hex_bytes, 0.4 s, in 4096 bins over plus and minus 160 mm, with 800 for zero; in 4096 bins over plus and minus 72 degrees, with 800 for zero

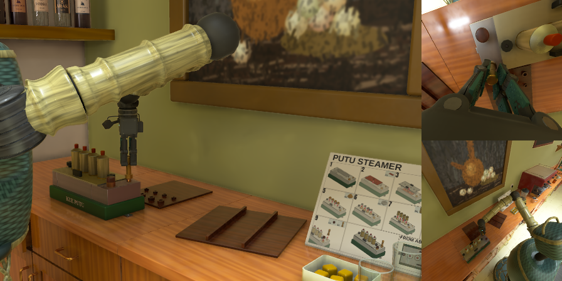R -275 357 1525, -1 100 0, -26 0 96, 17. Base. Camera 536, 0 19 98, 100 -1 0

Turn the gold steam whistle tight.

8007FF7F7801802B19E68800800800
